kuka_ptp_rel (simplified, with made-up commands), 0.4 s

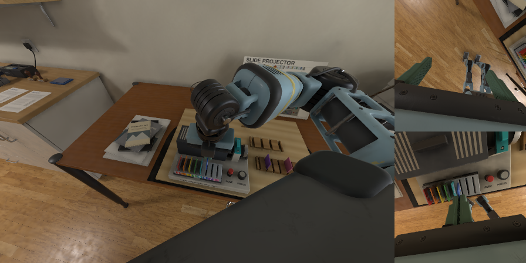R joints 114 41 -82 133 -92 99 -54, 371 -155 168, 9 -6 -99, -57 -82 0, 2. L joints 150 58 -86 107 -60 115 -123, 397 304 400, 0 0 -100, 0 -100 0, 110. Torso joints 418. Base. Head -24 47. Camera 180 -32 520, 62 -28 -73, -41 -91 0

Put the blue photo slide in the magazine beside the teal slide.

R: PTP_REL {A1 -3.74, A2 -0.23, A3 -2.84, A4 0.05, A5 -5.66, A6 -1.93, A7 0.17}
R: GRIP(3.4)
L: PTP_REL {A1 -0.04, A2 0.12, A3 -0.01, A4 -0.01, A5 -0.06, A6 0.01, A7 -0.14}
